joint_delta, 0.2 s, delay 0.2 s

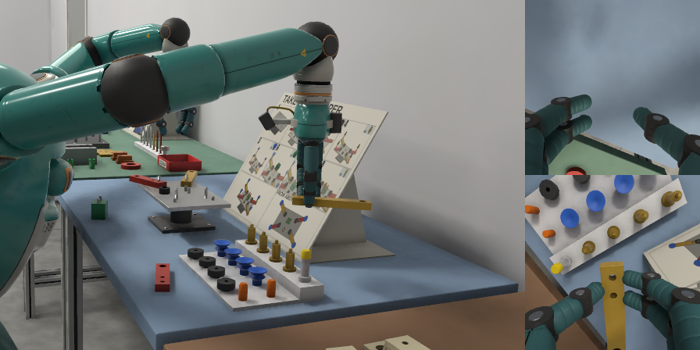R joints 121 76 -74 78 101 -101 -47, 585 -330 987, 2 0 -100, 21 98 0, 16, tips 0 -16 144, 12 17 146, -12 17 146. L joints 132 104 -80 121 -64 101 -94, 392 335 1005, 0 0 -100, -78 -63 0, 41, tips 0 30 145, 12 -29 146, -12 -29 146. Torso joints 368. Base. Camera 331 -1343 1217, 17 97 -19, 99 -16 5

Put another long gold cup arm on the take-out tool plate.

R514623527743574494916485t500518492i500484494m500484494 L499500499500499499500499t500500500i500500500m500501500
